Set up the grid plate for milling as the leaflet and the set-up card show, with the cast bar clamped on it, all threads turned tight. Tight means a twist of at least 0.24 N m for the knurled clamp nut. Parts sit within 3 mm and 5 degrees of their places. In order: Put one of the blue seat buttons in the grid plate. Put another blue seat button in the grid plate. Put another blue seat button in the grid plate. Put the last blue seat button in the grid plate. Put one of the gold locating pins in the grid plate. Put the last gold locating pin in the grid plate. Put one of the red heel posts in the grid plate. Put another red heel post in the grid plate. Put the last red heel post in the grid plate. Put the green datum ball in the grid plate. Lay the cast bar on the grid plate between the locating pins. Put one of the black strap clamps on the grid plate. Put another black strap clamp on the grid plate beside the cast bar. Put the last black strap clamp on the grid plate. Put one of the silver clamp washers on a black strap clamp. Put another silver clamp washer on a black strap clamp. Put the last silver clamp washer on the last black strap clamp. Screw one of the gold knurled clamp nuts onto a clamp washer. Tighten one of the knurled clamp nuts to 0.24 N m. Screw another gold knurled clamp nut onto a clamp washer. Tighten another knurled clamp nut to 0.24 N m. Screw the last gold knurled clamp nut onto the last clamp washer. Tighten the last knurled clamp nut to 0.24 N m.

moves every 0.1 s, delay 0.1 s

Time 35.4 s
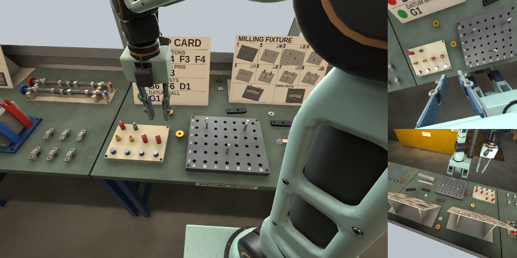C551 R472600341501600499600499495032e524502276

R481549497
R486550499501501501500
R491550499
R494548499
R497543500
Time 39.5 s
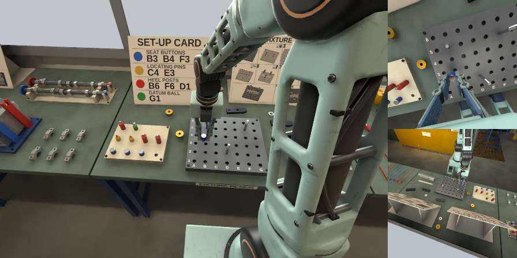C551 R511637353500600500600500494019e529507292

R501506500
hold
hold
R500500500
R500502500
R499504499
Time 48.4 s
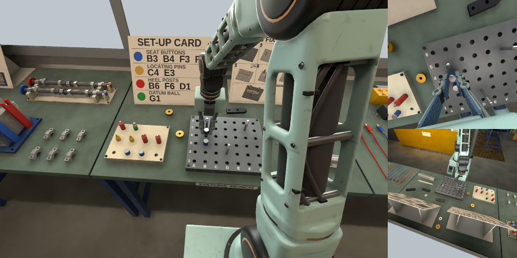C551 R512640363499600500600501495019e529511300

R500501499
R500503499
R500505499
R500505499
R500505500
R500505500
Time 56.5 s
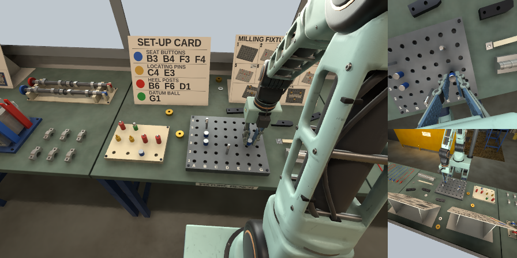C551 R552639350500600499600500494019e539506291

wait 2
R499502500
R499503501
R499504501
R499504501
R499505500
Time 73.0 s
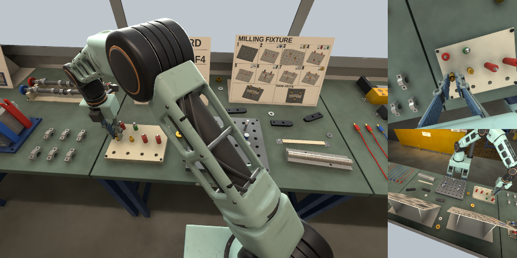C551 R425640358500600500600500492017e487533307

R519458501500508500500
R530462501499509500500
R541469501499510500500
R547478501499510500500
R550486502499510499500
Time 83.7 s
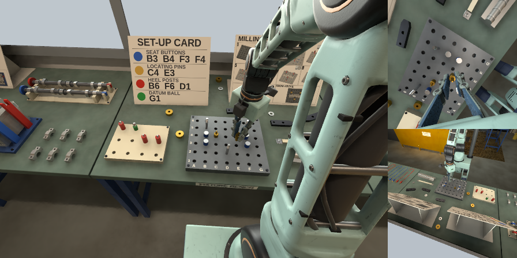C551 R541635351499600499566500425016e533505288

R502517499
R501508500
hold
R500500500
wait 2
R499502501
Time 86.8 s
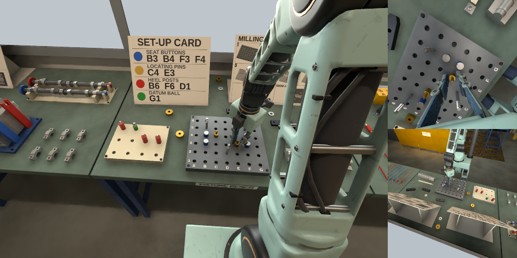C551 R542643351500600500566500425025e533507293

R498468500500497500500
R491463501500495500500
R480466501500493500500
R467474502500490499500
R455482503500489499500
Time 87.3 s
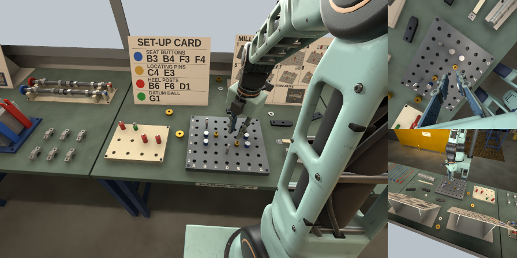C551 R533625352500600501574500433025e533503281

R449491503499489500500
R447497503499488501500
R448500503500488501500
R447500504500488500500
R447500503500488500507
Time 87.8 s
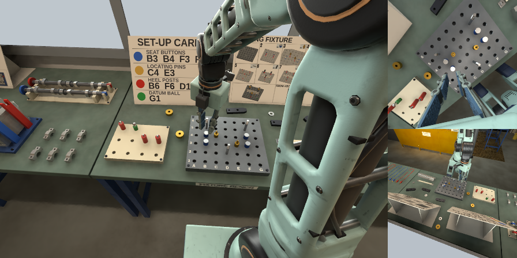C551 R505623354501600500587499451025e526504284

R448500503500489501500
R447500503500489501500
R448501504500489501500
R448501503500488501500
R448500503500488501500
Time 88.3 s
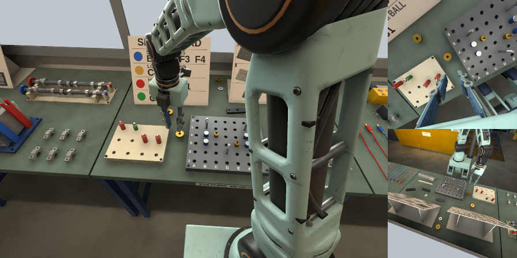C551 R477623355501600500596499471032e517508291

R448501503500488500500
R449504504501489500500
R458510503501490501500
R470517502500492501500
R482520501500494501500
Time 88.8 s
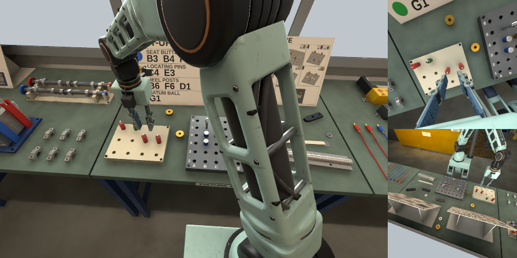C551 R453627356501600500599499490032e505516299

R492517501501496501500
R498510500501498501500
R501504500
hold
hold
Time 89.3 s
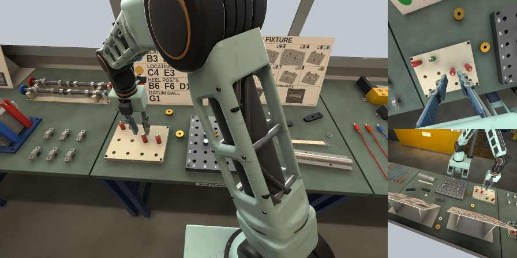C551 R451632356500600500600500494032e503518301

R500500500
R500504500
R501509501
R501515501
R501521501
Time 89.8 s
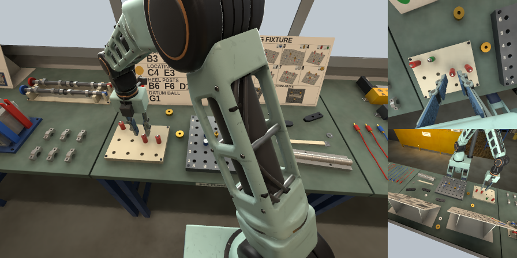C551 R451636357500600500600500494032e502519302

R500522500
R500516500
R500510500500500500495
R500505500
hold
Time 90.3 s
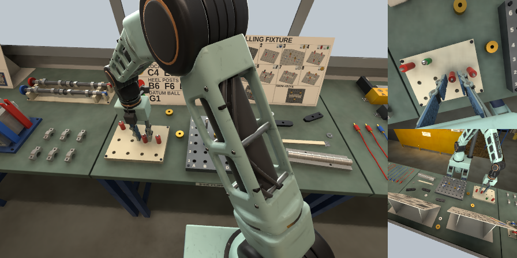C551 R452644357500600500600500494026e500522305

hold
R500500500500500501486
hold
hold
hold
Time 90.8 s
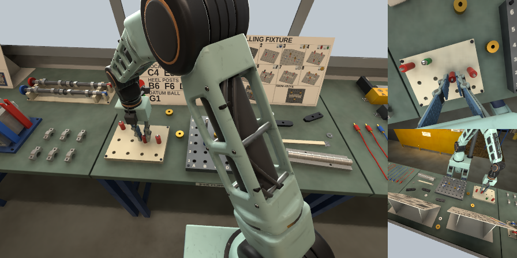C551 R452644357500600500600500494019e501522305

R500499500
R500492500
R501483500500500500490
R504469501
R508460504
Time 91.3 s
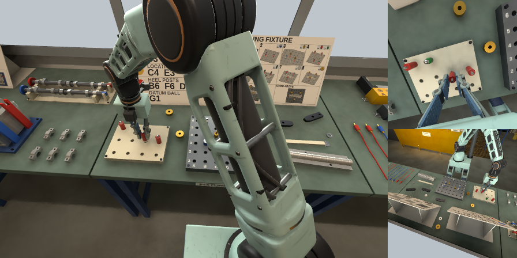C551 R452637357500600500600500494019e503519302

R519457508
R530461512
R539471516
R545479519
R548488520
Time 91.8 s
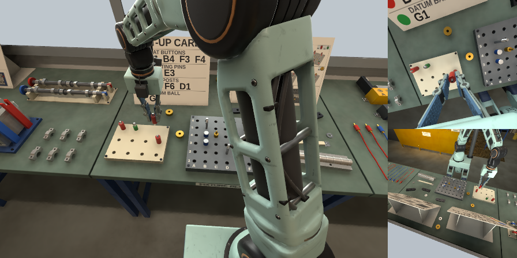C551 R469618364499600500600501494019e514512297

R550493521
R550498521500500499500
R550502521
R549507520
R549512520
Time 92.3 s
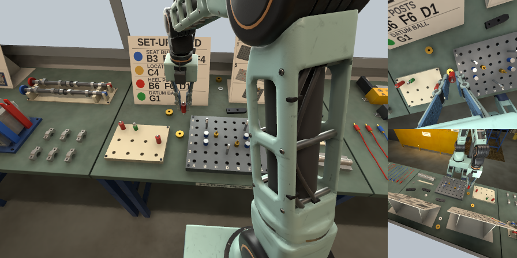C551 R496618376499600500600501494019e523511300

R544521518
R538529516
R525532511
R514531506
R506524502
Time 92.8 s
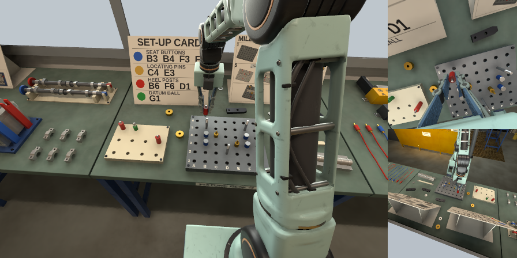C551 R513633383499600500600501494019e527517309

R502516500
R500507500
R500502500
hold
hold
R500500500
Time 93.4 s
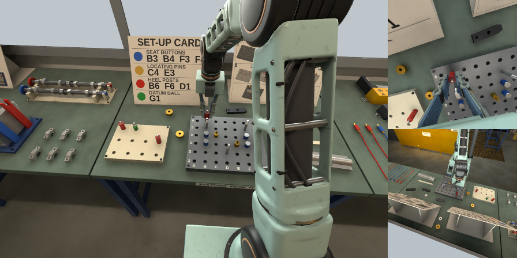C551 R514637383500600500600500494019e527518311

R500502500
R500504500
R500505500
R500505500
R500505500
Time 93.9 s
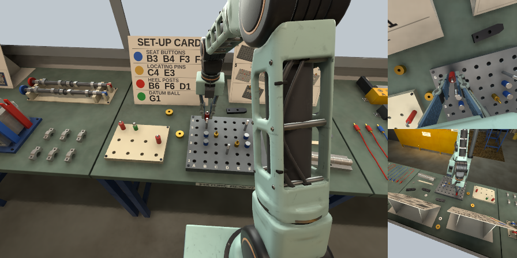C551 R514639383500600500600500494019e527519312

R500505500
R500505500
R500505499
R500505499
R500503500
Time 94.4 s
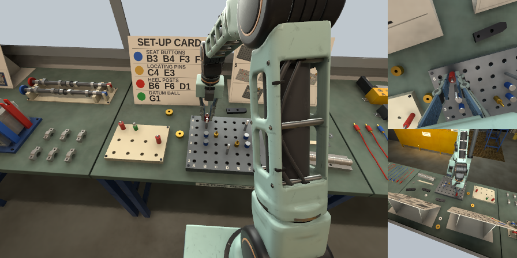C551 R514642383500600500600500494019e527519313

R500502500
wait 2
R500502500500500500510
R500500500500500500508
R500493500
R500484500
R498473500
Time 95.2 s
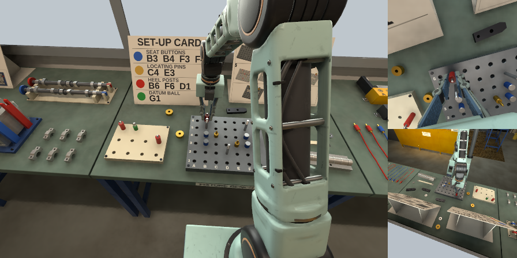C551 R514639383500600500600500494019e527518312

R494468499
R481473497
R466482497
R454491496499500499500
R447497495
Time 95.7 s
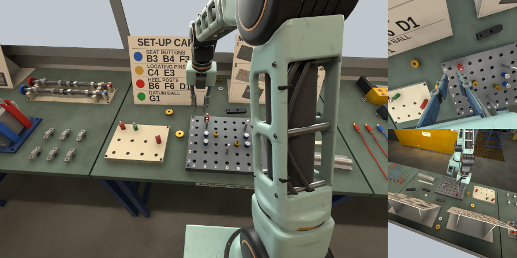C551 R500627381500600500600500494027e523516307

R444500494
R444501494500500501505
R445500494
R446500494
R445500494
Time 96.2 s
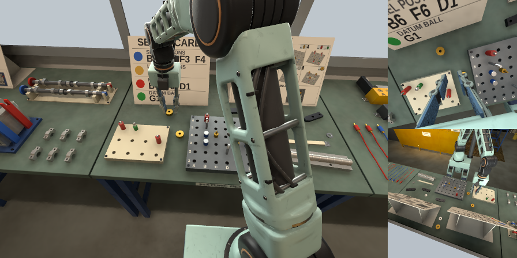C551 R471627378500600500600500494032e510520309

R444501494
R446501494
R444501494
R445501494
R447502494
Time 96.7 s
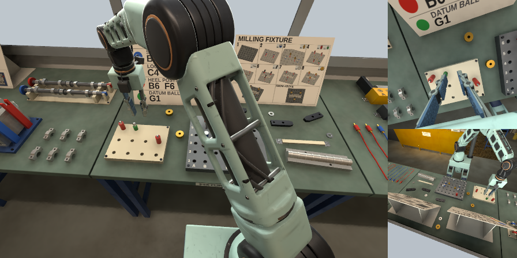C551 R441627375500600500600499494032e495530311

R455505495
R466509496500500500500
R479512498
R490513500
R498507500
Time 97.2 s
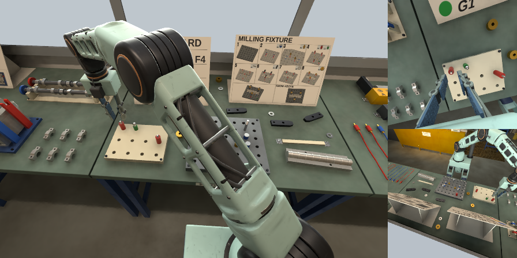C551 R425632373501600499600499494032e485540313

R500502500
R500500500
hold
R500501500
R500505501
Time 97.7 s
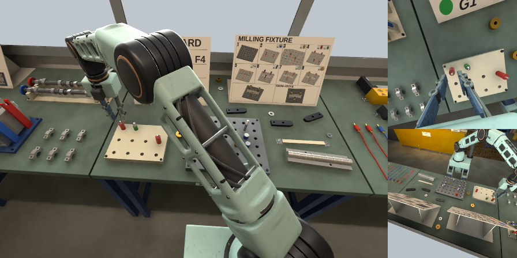C551 R425633373501600500600499494032e485540313

R500512503500499501500
R500519503
R500522501
R500519500
R500513500501501500495
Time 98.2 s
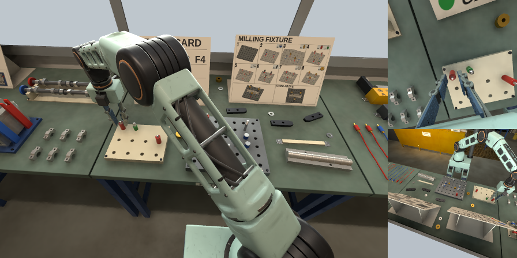C551 R425642374500600499600500495032e484544315

R500507500
R500503500500500500500
hold
hold
hold
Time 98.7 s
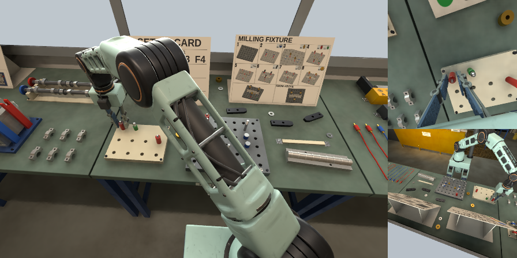C551 R425644374500600500600500494027e484544315

R500500500500500500486
hold
hold
hold
hold
hold
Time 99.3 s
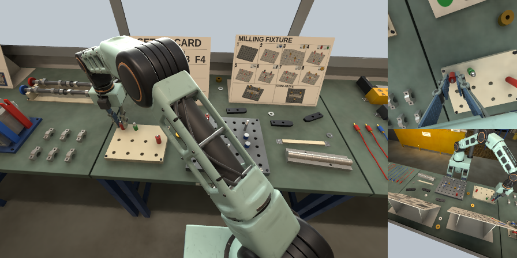C551 R425644374500600500600500494019e484544315

R500495500500500500490
R500488500
R502475500
R506463500
R516457500
R528458501
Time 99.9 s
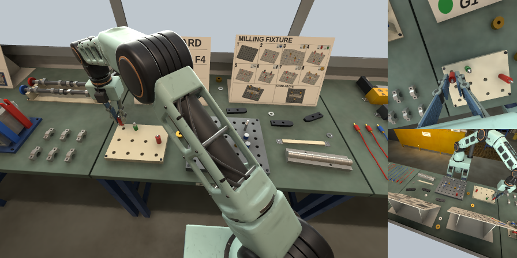C551 R427632374500600500600500494019e488537312

R540466502
R548475503
R553483503
R555490503
R555495502
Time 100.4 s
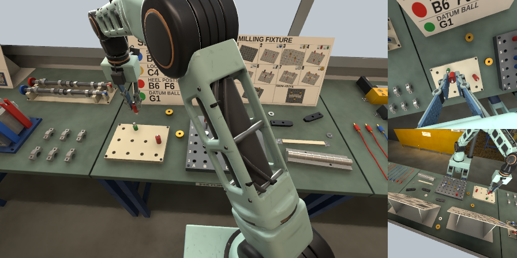C551 R451618375499600500600501494019e504522307

R555498503
R555499503
R555499503
R556500503
R556500503
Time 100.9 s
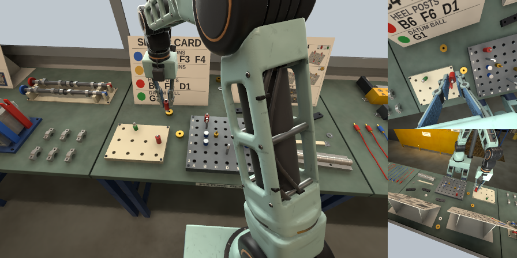C551 R480617377499600500600501494019e518514302

R555500503
R556499503
R555500502
R555500502500500499500
R555500503
